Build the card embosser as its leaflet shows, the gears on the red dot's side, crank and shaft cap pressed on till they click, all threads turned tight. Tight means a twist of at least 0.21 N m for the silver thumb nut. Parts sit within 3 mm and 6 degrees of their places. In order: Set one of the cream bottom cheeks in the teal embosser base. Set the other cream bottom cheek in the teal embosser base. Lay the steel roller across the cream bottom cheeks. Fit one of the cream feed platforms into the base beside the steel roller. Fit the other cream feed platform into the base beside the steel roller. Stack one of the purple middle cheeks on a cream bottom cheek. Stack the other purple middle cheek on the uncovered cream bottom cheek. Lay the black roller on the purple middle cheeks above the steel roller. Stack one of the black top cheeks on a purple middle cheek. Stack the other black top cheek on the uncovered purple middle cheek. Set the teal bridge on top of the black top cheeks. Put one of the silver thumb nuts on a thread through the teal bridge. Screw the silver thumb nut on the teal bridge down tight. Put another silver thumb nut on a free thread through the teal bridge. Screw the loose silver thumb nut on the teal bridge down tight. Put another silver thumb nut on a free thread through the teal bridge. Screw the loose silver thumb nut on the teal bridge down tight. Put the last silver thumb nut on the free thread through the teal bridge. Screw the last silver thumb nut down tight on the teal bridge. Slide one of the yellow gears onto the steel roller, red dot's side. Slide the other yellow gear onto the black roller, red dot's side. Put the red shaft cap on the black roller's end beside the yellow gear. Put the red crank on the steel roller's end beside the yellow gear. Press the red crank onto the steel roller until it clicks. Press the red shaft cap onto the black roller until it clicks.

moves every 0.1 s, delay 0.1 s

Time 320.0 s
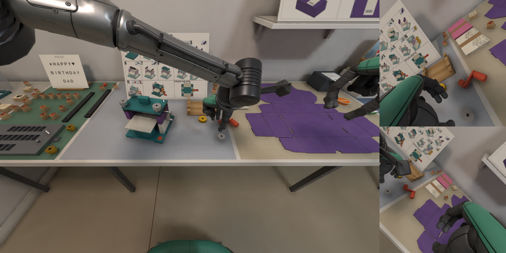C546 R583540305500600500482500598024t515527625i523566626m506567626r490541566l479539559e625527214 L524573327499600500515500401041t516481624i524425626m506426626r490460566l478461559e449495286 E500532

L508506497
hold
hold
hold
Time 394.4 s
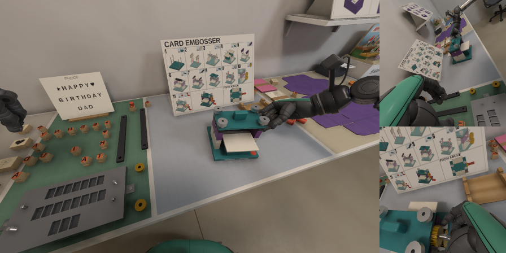C546 R557570323425561474498538593029t513516624i515577625m507543571r490541563l478540556e624533233 L422533283512599509419515443033t516477624i523429626m506430625r490460566l479461560e370542209 E500532

R521482508t501501500i500498500r500500502
R522482508t499504500m500500501
R517487506l501500501
R509493503t499503500r500499501
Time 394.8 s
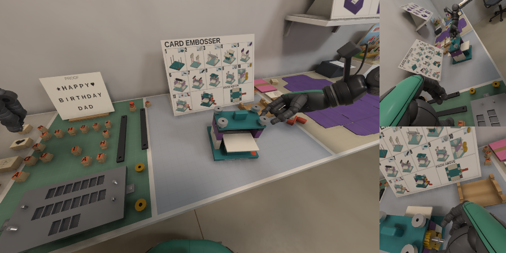C546 R564565325425561474498538593029t516515625i515575625m506543574r490541565l478540558e624532234 L422533283512599509419515443033t516477624i523429626m506430625r490460566l479461560e371542209 E500532

hold
Rl500499501
hold
R503500501499504500500t500495500i500505500
R509502502499510498500t500493500i500507500
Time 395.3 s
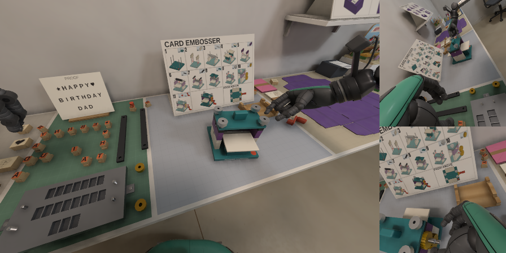C546 R566563326425561474498538593026t515518625i515575625m506543574r490540566l479539559e624532234 L422533283512599509419515443033t516477624i523429626m506430625r490460566l479461560e371542209 E500532

R513503503499516497500
R514503504499518496500
R515503504499519496500
R515504504498519496500i500501500
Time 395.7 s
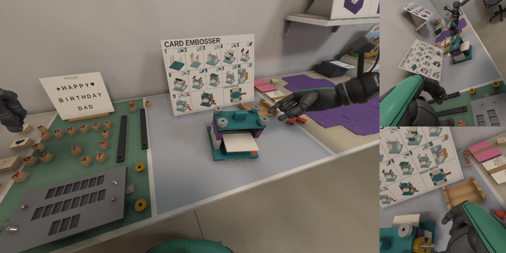C546 R571564328423563488517539590036t515512625i515582625m506543574r490540566l479539560e625530229 L422533283512599509419515443033t516477624i523429626m506430625r490460566l479461560e371542209 E500532

R515504504498519496500
R515504504499518496500
R515504504499519496500
R514504504498519496500
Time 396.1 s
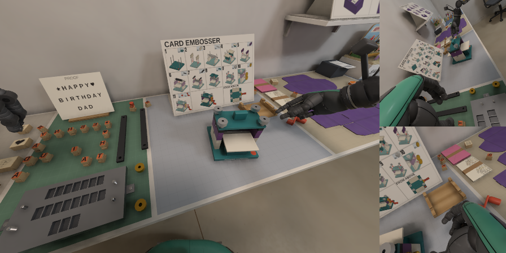C546 R577566330426567507543539581037t515511625i515583625m506543574r490540566l479539560e626528225 L422533283512599508419515443033t516477624i523429626m506430625r490460566l479461560e371542209 E500532

R514504505498519496500
R514504505498519496500
R514504504499519496500
R514503504499518496500
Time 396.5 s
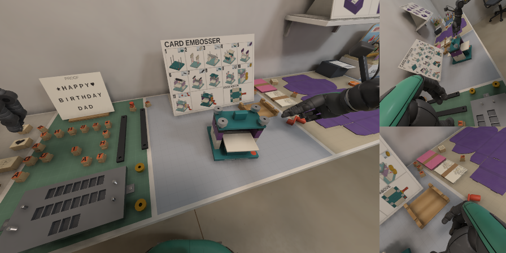C546 R584568333434572524565538565037t515511625i515583625m506543574r490540566l479539560e626528224 L422533283512599509419515443033t516477624i523429626m506430625r490460566l479461560e371542209 E500532

R514503505498518496500
R514504505498519497500
R513504505499519496500
R513504505499519496500
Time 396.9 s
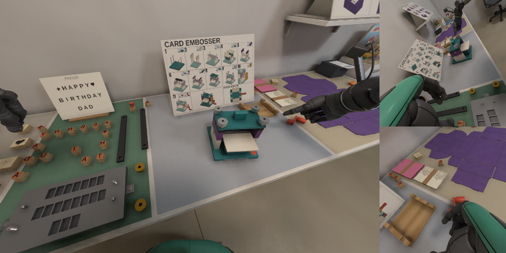C546 R590569335447575538582535545037t515511625i515583625m506543574r490540566l479539560e626529226 L422533283512599509419515443033t516477624i523429626m506430625r490460566l479461560e371542209 E500532

R513504505499519496500
R514504505498519496500
R513504505498519496500
R513504506499519496500
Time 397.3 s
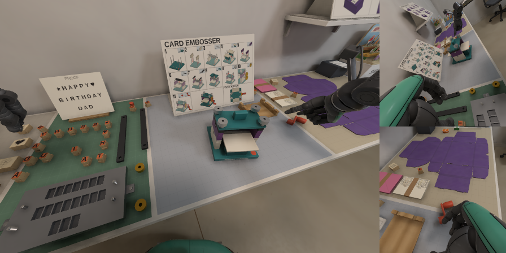C546 R596571338463579549593531520037t515511625i515583625m506543574r490540566l479539560e625531231 L422533283512599509419515443033t516477624i523429626m506430625r490460566l479461560e371542209 E500532

R513504506499519496500
R513504506498519496500e494506522
R512504506498518496500
R513504506499518496500
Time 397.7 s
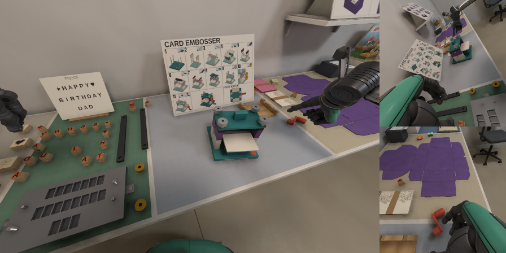C546 R603573340482581555596526494037t515511625i515583625m506543574r490540566l479539560e623535239 L422533283512599509419515443033t516477624i523429626m506430625r490460566l479461560e371542209 E500532

R513505506498519496500
R513504506498519496500
R513504507498519496500
R513505507499519496500
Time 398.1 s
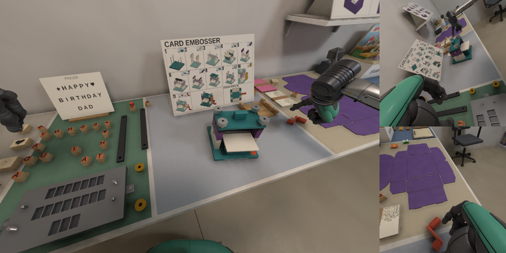C546 R609575343501583555593520468037t515511625i515583625m506543574r490540566l479539560e620538248 L422532283512599509419515443033t516477624i523429626m506430625r490460566l479461560e371542209 E500532

R512505507499518496500
R512504506499517497500
R509503504499513498500
R504501502499507498500
